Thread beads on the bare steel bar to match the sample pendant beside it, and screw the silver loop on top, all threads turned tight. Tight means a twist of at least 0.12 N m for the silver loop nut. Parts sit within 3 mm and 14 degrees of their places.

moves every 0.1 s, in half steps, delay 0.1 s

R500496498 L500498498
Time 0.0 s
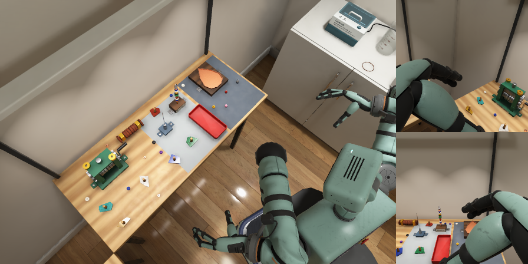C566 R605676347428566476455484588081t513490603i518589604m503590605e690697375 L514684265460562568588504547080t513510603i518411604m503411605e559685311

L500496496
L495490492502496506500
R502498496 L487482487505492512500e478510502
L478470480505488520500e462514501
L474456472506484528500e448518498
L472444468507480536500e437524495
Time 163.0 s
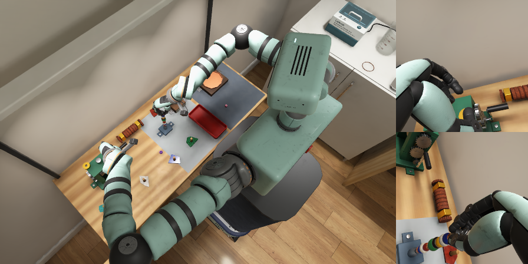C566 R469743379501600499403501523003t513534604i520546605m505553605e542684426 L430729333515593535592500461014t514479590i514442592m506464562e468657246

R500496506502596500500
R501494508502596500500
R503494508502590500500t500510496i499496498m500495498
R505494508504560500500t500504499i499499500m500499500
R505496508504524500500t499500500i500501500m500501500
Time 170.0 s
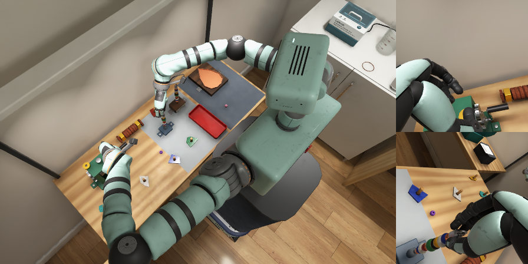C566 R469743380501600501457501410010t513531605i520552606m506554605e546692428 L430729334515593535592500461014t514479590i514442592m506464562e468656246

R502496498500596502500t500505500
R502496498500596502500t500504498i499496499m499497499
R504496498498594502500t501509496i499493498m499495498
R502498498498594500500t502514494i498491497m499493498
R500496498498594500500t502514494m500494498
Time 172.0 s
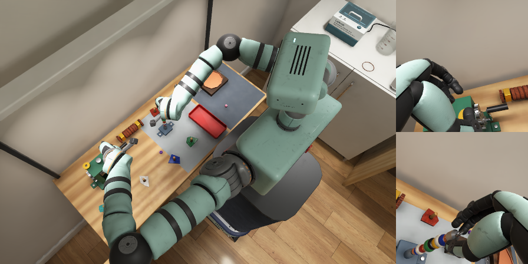C566 R469743380500600500458500591020t512523604i520556605m505556605e531673406 L430729334515593535592499461014t514479590i514442592m506464562e468657246

Re505550514
R504498500e509578517
Re513592511
Re514594499
Re515592487
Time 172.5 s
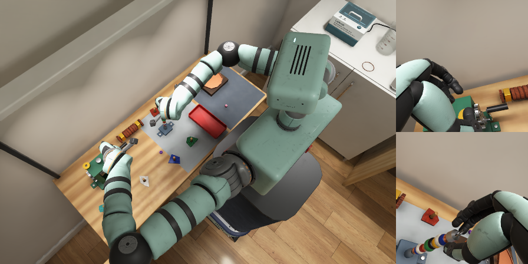C566 R469743380500600499458501591022t512522604i520556605m505556605e534692409 L430729334515593534592499461014t514479590i514442592m506464562e468656246

Re516588477
Re510556479
hold
hold
R504498500500460500500e511488535
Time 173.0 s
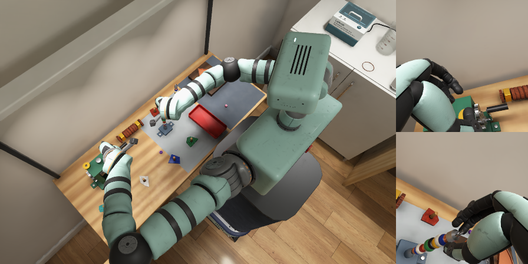C566 R469743380500600500458500591022t512522604i520556605m505556605e537704406 L430729333515593535592500461014t514479590i514442592m506464562e468656246

R504498500500420500500
R506496502500406500500
R506496502500404500500
R504496500498404502500e541496561
R504496500498404500500
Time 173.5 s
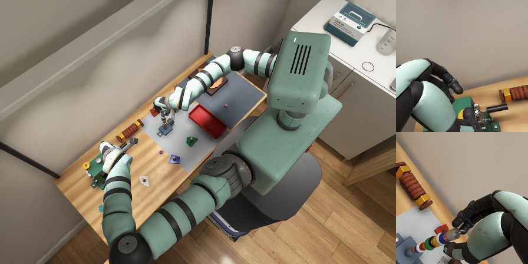C566 R469743380501600501408501539022t512522604i520556605m505556605e546703424 L430729334515593535592500461014t514479590i514442592m506464562e468656246

R504496500500402500500
R504496500498404500500
R502496502498404500500
R502496504498404502500
R502496504498404502500
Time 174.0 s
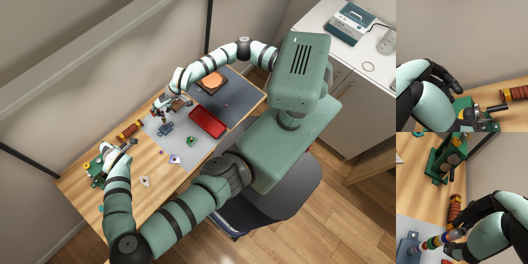C566 R469743380501600501413502451022t512522604i520556605m505556605e551702430 L430729334515593535592500461014t514479590i514442592m506464562e468656246

R502496502498406500500t500503500i500498500m500497500e469508464
R502496500498406500500t500505500i500495500m500495500
R502496498498410500500m500495500
R504496498500446500500t500504500i500495500m500501500
R504496500500490502500t500504500i500495500m500502500
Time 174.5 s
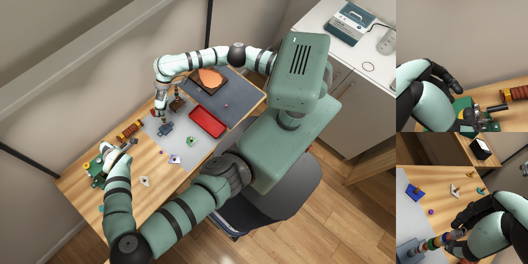C566 R469743380500600500479500402013t512526604i520552605m505552606e542701419 L430729334515593534592499461014t514479590i514442592m506464562e468656246

R506496502502538502500i500495500m500502500
R506496502502576500500t500504500
R504496502500590500500t500504500i500500499
R502498500498594500500t500504500
R502498498498596502500t500504500e520490527
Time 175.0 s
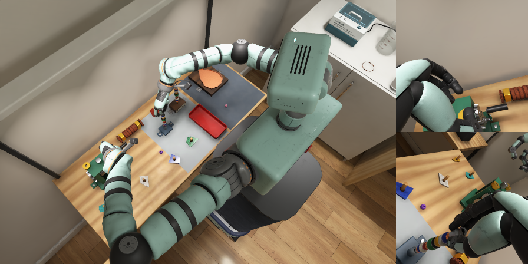C566 R470743380501600501433501426008t513532604i521549606m505555606e550701429 L431728334515593535592500461014t514479590i514442592m506464562e468656246

R500498498500596502500t500502500
R500496500500594500500t500505498i499497499m500496498
R500496502500594500500t501510496i498494499m500494498
R500498502500596502500t501514494i498492498m500493497
R500496502500596502500
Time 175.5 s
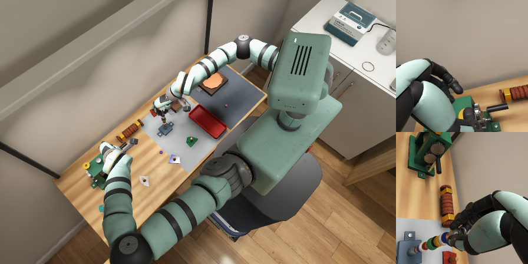C566 R469743379501600500400501507006t513533604i520549605m505553605e547699427 L430729333515593535592500461014t514479590i514442592m506464562e468657246

R500496504500596500500t501514494
R500496506502596500500
R500496506502596500500
R502496506502588500500t500511496i499495498m500497499
R504496506502556500500t500504499i500499500m500499500
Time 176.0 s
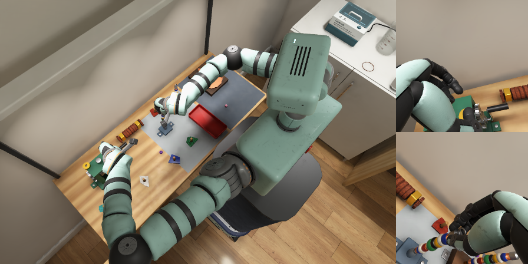C566 R468743379500600499444501583005t514532604i520547605m505551604e536697410 L430729333515593535592500461014t514479590i514442592m506464562e468657246

Rt500501500i500501500m500501500
R506496506500504498500t500500499i500502500m500502500e496488494
Rt500500499i500503500m500503500
R504498502t499500499i500503500m500504500
Rt499496499i500506500m500506500
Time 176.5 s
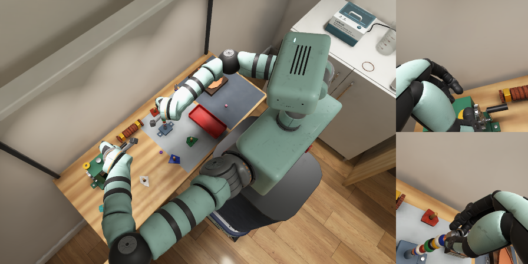C566 R469743380500600500458500591012t515527605i521550605m505554604e535695408 L430729334515593534592500461014t514479590i514442592m506464562e468656246

Rt498495499m500504500
R504498500500500500500t498495499m500501501
R504498500500488500500t498497500i499502500m500498501
R506496500500452500500
R506496502498420500500
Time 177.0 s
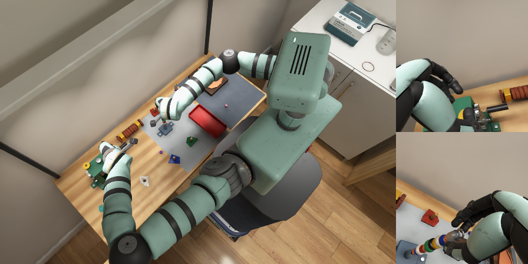C566 R468743380500600500450500587022t513522604i520556605m505557605e537696412 L430729334515593535592499461014t514479590i514442592m506464562e468656246

R506498502498408500500t500501500
R504498500500406500500
R504496500500404500500
R504496500498404500500
R504498500498404500500
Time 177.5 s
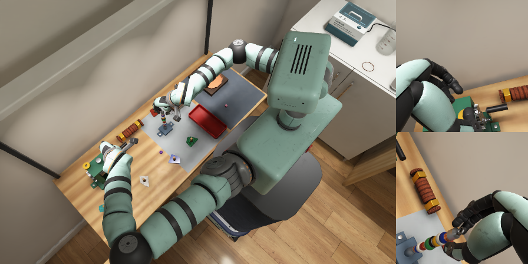C566 R469743380501600501401501517021t512523604i520556605m505556605e548700428 L430729334515593535592500461014t514479590i514442592m506464562e468656246

R504498502498404500500
R502496502498406500500
R502494502498406500500
R502496502498406500500
R502496500498404500500t500503500i500497500m500496500
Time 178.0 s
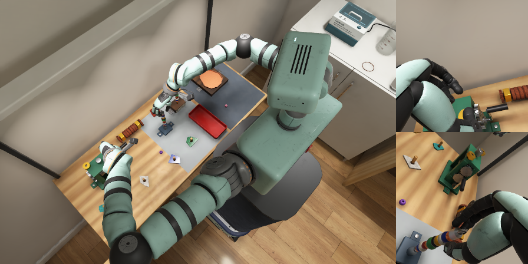C566 R469743380501600501425501433021t512523604i520556605m505556605e550700429 L430729334515593534592500461014t514479590i514442592m506464562e468656246

R500496502500404500500t500504500i500496500m500495500
R502496500498416502500i500496500m500497500
R504496498498454502500t500503500i500495500m500501499
R504496500500500500500t500503500i500495500
R506498502502546500500t500503500i500495500m500502500
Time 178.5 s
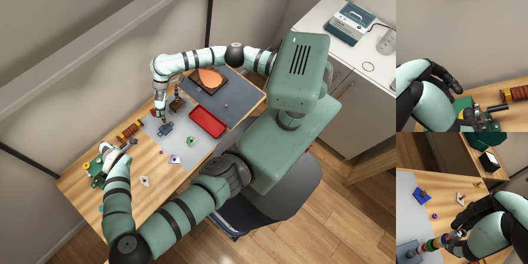C566 R469743380500600500481500402013t513527604i520551605m505554605e542699420 L430729333515593535592499461014t514479590i514442592m506464562e468656246

R506498502502580500500t500503501i500501500
R504496500500592500500t500503500i500501499
R502498500500596502500t500504500e529488538
R502498498500596502500t500505500i500499500
R502496498498594502500i499500500
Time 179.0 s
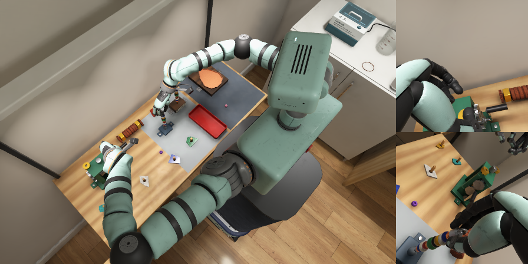C566 R469743380501600501418501443010t513531604i521552605m505555605e551697432 L430729334515593535592500461014t514479590i514442592m506464562e468656246

R502496500498594500500t500501500i499499500m500499500
R502496500500596500500t501507497i499496499m500496499
R500496498500596502500t502512495i499493498m500494498
R500496498500594502500t502514494i499491497m500494497
R500496500500596500500t502515494m500495498
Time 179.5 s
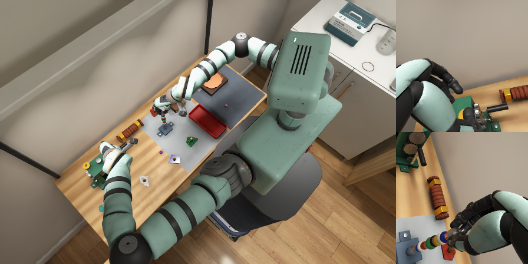C566 R469743380501600500404501528006t512532604i520551605m505551604e544695425 L430729333515593534592500461014t514479590i514442592m506464562e468656246

R500496502500596500500
R500496502500596500500t503515494
R500496504502584500500t502510497i498496499m500499500
R500494504502548500500t501503499i500499500m500500499
R502496504500516500500t501500500i500502500m500501500
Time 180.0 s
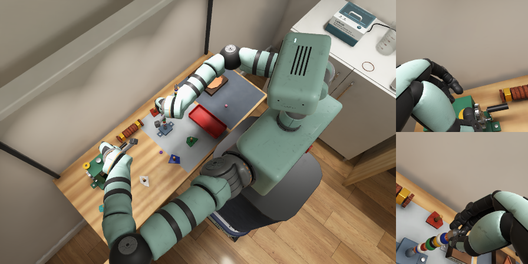C566 R469743379500600500455500589006t510531605i520550605m506550604e534692409 L430729333515593535592500461014t514479590i514442592m506464562e468657246

Rt501500500i501503500m500502500
Rt501500499i500503500m500503500
Rt501500499i500503500m500503500
Rt501495499i500504500m500505501
Rt502494499i500503500
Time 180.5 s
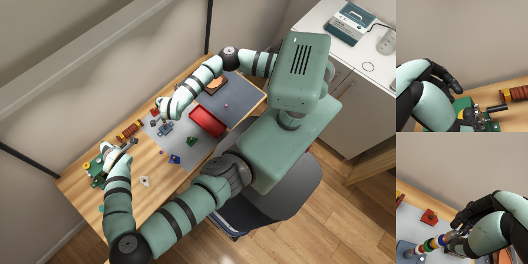C566 R469743380500600500458500591014t511527605i521553605m506553603e534692409 L430729334515593534592500461014t514479590i514442592m506464562e468656246

Ri499502500m500502501
Rt501498500m500500501 Lt501499501i500499500m500500501
Lt516491503i499488505m499500510
Lt534476498i501466506m498483534
Lt539460487i504449495m498442540
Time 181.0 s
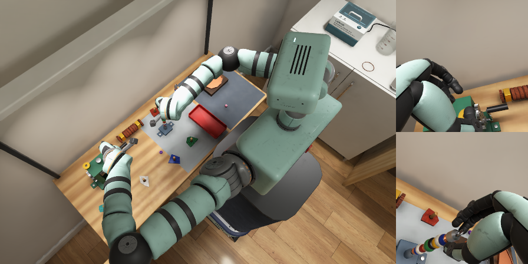C566 R469743380500600500458500591021t513522604i520556605m506556605e534692409 L430729334515593534592500461013t523475593i514435596m505464569e468656246

Lt525451475i506453485m499416517
Lt503454471i507474487m500424489
Lt491470480i505491493
Lt492486489
Lt496498500i501510506m500502501
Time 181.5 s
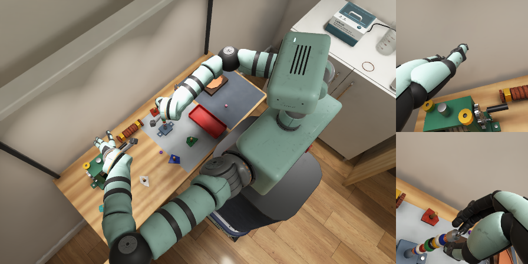C566 R469743380500600500458500591021t513522604i520556605m506556605e534692409 L430729334515593535592500461025t553416563i521383585m503373588e468656246

Lt501502502i499529510m500524513
Lt502504504i498539506m501545511
Lt503504504i498536497m501547501
Lt502503502m500530495
Li500509495
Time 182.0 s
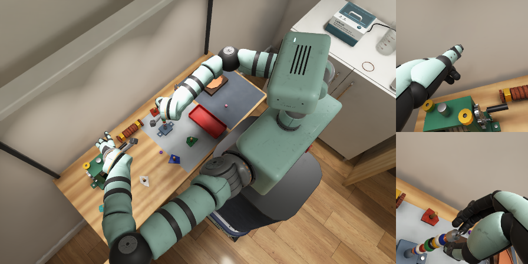C566 R469743380500600500458500591021t513522604i520556605m506556605e534692409 L430729334515593535592500461000t554418566i520427591m504421598e468656246

Lt500501501i500503498m500506497
Lm500503498
R504490500 L504498504502500500500i499511495m500513493
R504478500500494500500 L505498516506498500500i499511494m500513493
R504464502500488502500 L508498529514494499500i500510494m500512493
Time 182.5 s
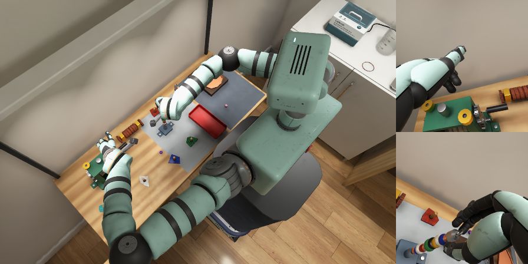C566 R469742380501600500457500590021t513522604i520556605m506556605e534691410 L430729334515592536592500461000t554420567i519438586m504435590e467657246

R504448502498482502500 L512498547522490498500i500502498m500503498
R514448505496476502500 L514500559528488496500t499499500i500502498m500502498
R537474513492472507500 L515502565532488496500i500502498m500502498
R558496522489472511500 L517502569532488496500t498499499
R564504525485472513500 L519502569532486496500t501501500i500502499m500502499e468558532
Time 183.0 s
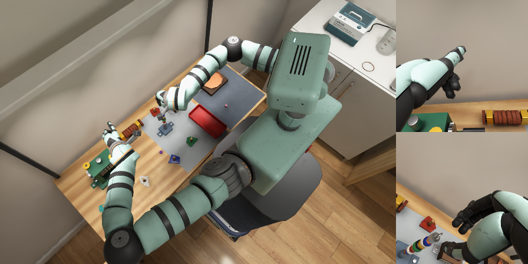C566 R474733382496600496439501579021t513522604i520556605m506556605e542690424 L433730350514581558596505471000t553419567i519445580m504443585e460668252

R564506525485472513500 L521500565534486497500
R564508523485472511500 L527500562534486497500t502501500
R564508521485472511500 L532502558534486495500e488604523
R562508521487472511500 L538502553534486495500e500622522
R562508521487474511500 L544502549534486495500e514634523
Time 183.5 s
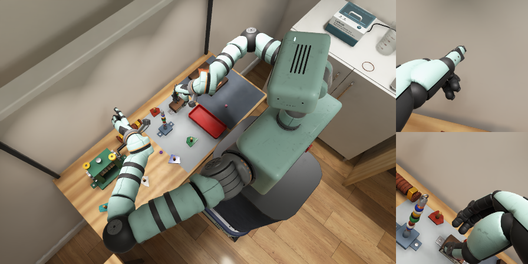C566 R490735388488597479420502560021t513522604i520556605m506556605e565701442 L439730368507559581599508485000t554420567i519446580m504445584e455692259

R560508524487474511500 L549504544534486495500e532646528
R554508520487476509500 L555504542534486497500e553654532
R539504515490482507500 L561502540532486498500e575652539
R525502510494490504500 L565504535532486496500e595644543
L567506533534488495500e614630546
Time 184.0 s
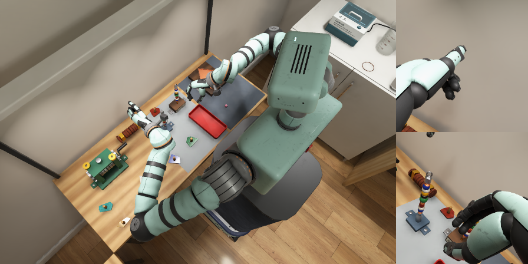C566 R503737393485593467409500541021t513522604i520556605m506556605e586706449 L453730381497531595600506501000t554420567i519446580m504445584e472732268

L569506533534488497500e628614551
L569504533534488497500e636592554
L560510530528488496500e630566547
L542524519520492499500e602540528
L523540510512496499500e575520510
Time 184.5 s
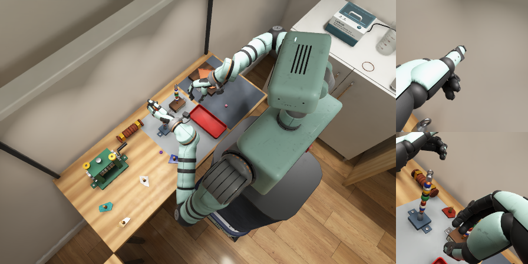C566 R504737393485593466409500541021t513522604i520556605m506556605e587706449 L469733390486503599599500514000t554420567i519446580m504445584e505754280

L510550503e558512502
L502546500i500506493m500506492e542506501
L498536504i500506492m500507491e520504505
L496522506i500506492m500506491e505502508
L498508504i500501499m500501499e498500504
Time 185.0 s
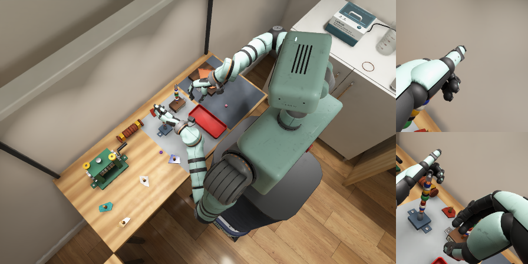C566 R504737393485593466409500541021t513522604i520556605m506556605e587706449 L471745391485500599599500515000t554420567i519451573m504451577e515756281

Lt499499500i500500499m500501499e498500502
Li500500499
hold
Lt499500500
Lm500500499
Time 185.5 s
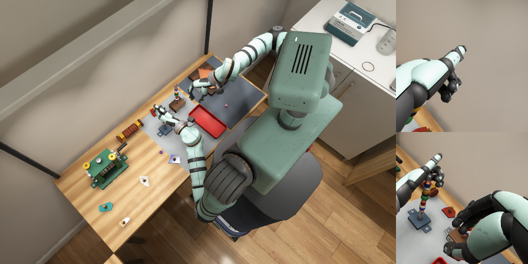C566 R504737393485593466409500541021t513522604i520556605m506556605e587706449 L471745392485500599599500515000t554419567i519453571m504452575e515756282

R500498498
R498498496
hold
R502496498
Lt499499500
Li500500499m500500499
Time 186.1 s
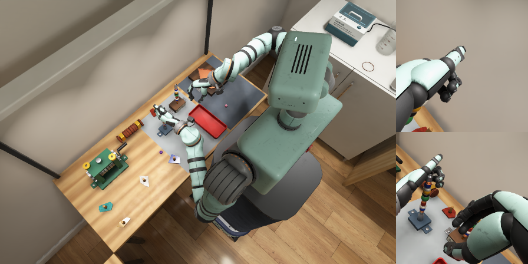C566 R504737393485593466409500541021t513522604i520556605m506556605e586706449 L470745392485500599599500515000t554419567i519453570m504452574e515756282

L500498502t498499500i500501499m500501499
L500498506t499500500i500501499m500501498
Lt501500500i500501498m500501498
Li500502497m500502496
Li500502496m500502496
L502500498500502500500m500502496
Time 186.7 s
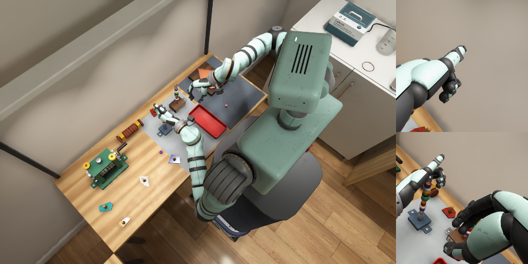C566 R504737393485593466409500541021t513522604i520556605m506556605e586706449 L470745393485500599599500515000t556420567i519454567m504454570e515756283

L504500498500510500500i500501496m500502496e493498488
L508500497500522500500i500501496m500501495e484494479
L510498495502530500500i500501495m500501495e476492472
L510498495502530500500i500501495m500501495e470490470
L510500495500530500500i500501496m500501495e464488473
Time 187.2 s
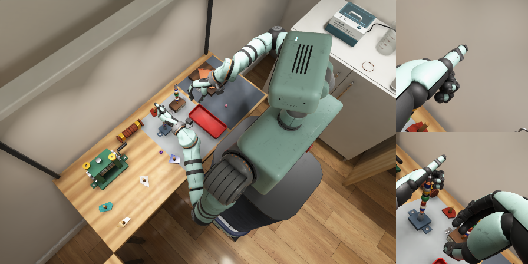C566 R504737393485593466409500541021t513522604i520556605m506556605e586706449 L472745392502500600600500498000t556421567i519456561m504456563e509754277

L512498495500532500500i500500495m500500495e460484473
L512498493502532498500i500500495m500500495e458482475
L512498493502530498500m500500495e456480477
L512498493502530500500i500500496m500499495e452478481
L512500493502530500500i500500496m500499495e451476484
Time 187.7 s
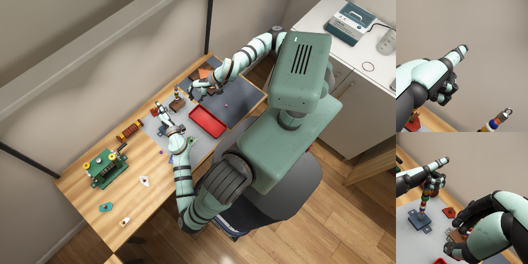C566 R503737393485593466409500541021t513522604i520556605m506556605e586706449 L476745391530501595595500470000t557421567i519456556m504457555e496749270

L509500491500530500500m500499495e449472486
L509500491500530498500i501499496m500499495
L509498491502530498500i501499496m500499495
L509498489502530498500m500499495
L509500489500530498500i500499496m500498495
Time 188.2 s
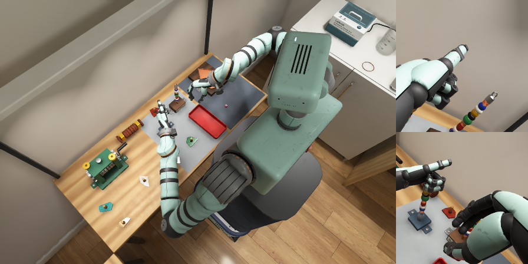C566 R503737393485593466409500541021t513522604i520556605m506556605e586706449 L478745389556500583583500444000t557421567i519457553m504459551e482740268

L509500487500530500500i500499496m500498495
L507500487500530500500i500499496m500498495
L507500487500530498500i500499496
L507500485500530498500i500499496m500498495
L505500486498530498500
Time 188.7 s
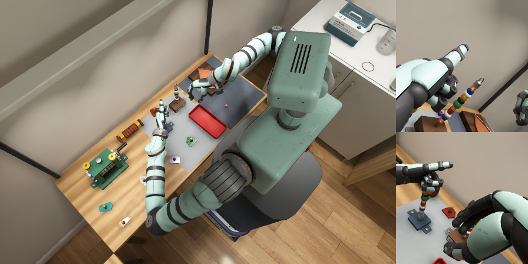C566 R503737393485593466409500541021t513522604i520556605m506556605e586706449 L480745386577500563563501423000t557421567i519458551m504461547e471732270

L505500486498530498500i501499496
L503500486500530498500
L503500486498530498500i500499496
L501500486498528500500
L501500486498528498500
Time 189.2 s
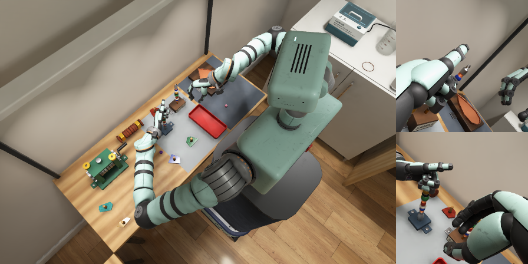C566 R504737393485593466409500541021t513522604i520556605m506556605e586706449 L482745382592500539539501408000t558422567i519459550m504462545e463725276

L501500484498530498500i501498496
L499500484498530500500
L497500486498528500500t498499500i501498496m500497496
L497500488498518498500i500499500m500499500
L497500492498508498500i499499508m500498513
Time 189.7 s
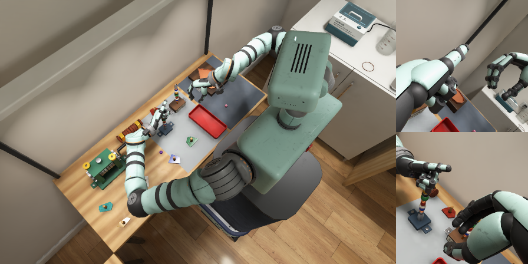C566 R504737393485593466409500541021t513522604i520556605m506556605e586706449 L482745379599501513513501401000t558422567i519460549m504462544e458721284

Li499496516m500493524
Lt498499500i500495516m500491522
Lt497498500i500494513m501492516
Li500493510
Lt497498499i500497503
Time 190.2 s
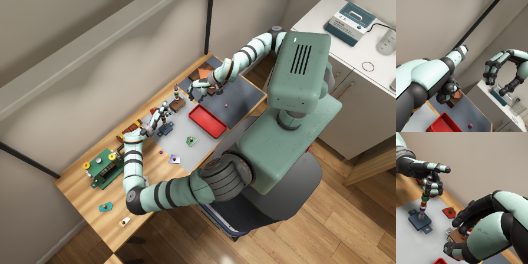C566 R503737393485593466409500541021t513522604i520556605m506556605e586706449 L481745378599500511511500401000t556421567i519455568m505454570e458721285

L502498500t498499500
Li500501498
Lt497499499
R502498500 Lt497499499
Lt497499499
